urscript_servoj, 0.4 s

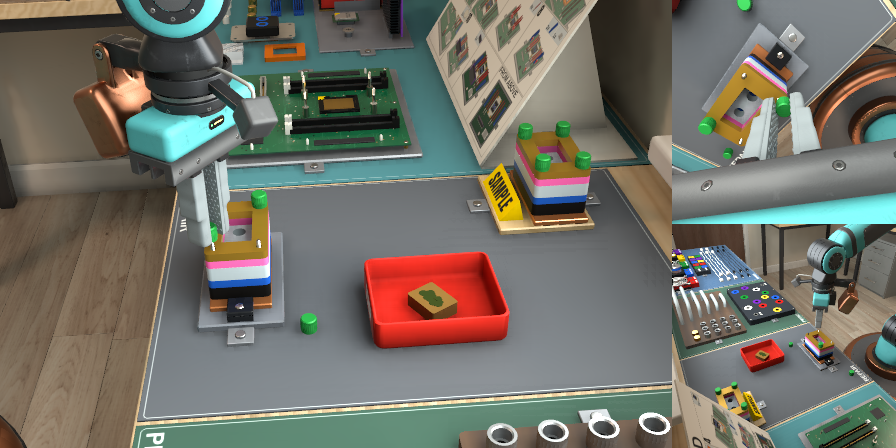R joints -26 -7 119 -1 68 -141, 511 217 98, 0 -1 -100, -22 -98 1, 14. Camera 851 -328 506, -31 78 -55, 94 35 -3
servoj([-0.4534, -0.1206, 2.0745, -0.0089, 1.1903, -2.4672])
rq_move(224)

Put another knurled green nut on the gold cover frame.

servoj([-0.4683, -0.1165, 2.0776, -0.0099, 1.1827, -2.6643])
rq_move(255)
